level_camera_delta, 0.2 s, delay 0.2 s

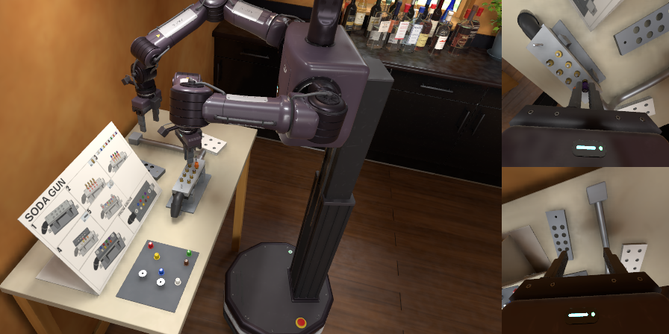R -303 796 1119, 0 100 0, 41 0 91, 68. L -143 831 977, 0 100 0, -53 0 85, 12. Base. Camera 1812, 6 66 75, 100 -9 0

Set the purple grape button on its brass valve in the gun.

R500500500500500500500 L500513501500500500488 B500500500
